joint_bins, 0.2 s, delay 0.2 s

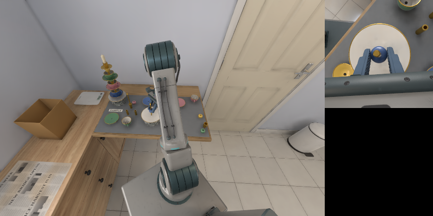R joints 14 35 -14 106 35 65 30, 492 -103 948, -9 49 -86, 98 18 0, 31. Torso joints 543. Base. Head -31 48. Camera -8 109 1554, 58 -35 -74, -52 -86 0

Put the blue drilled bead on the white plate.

128 131 128 129 129 123 126 50 128 128 128 128 128 128
